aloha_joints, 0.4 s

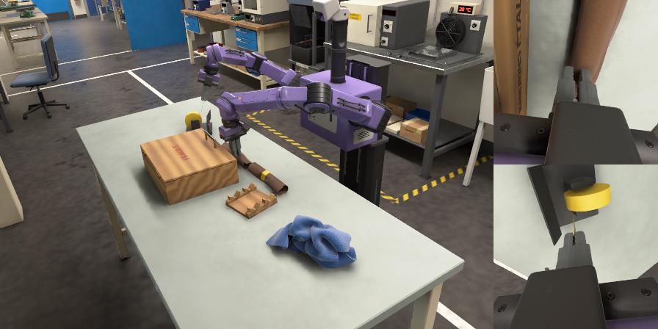R joints 140 73 65 104 -46 -119 1, 499 -408 1039, 32 -13 -94, 86 -37 34, 1. L joints 121 1 59 65 -15 -99 -7, 538 -20 925, -7 0 -100, -100 -4 7, 8. Torso joints 624. Base. Camera 1118 1264 1644, -38 -79 -48, -88 47 -8
[2.104, 0.017, 1.026, 1.129, -0.268, -1.721, -0.126, 0.09, 2.440, 1.274, 1.137, 1.808, -0.811, -2.082, 0.012, 0.02, 0.624, 0.000, 0.000, 0.000]

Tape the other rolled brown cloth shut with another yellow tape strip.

[2.083, 0.002, 1.023, 1.084, -0.254, -1.743, -0.138, 0.10, 2.439, 1.272, 1.137, 1.804, -0.810, -2.081, 0.011, 0.00, 0.624, 0.000, 0.000, 0.000]
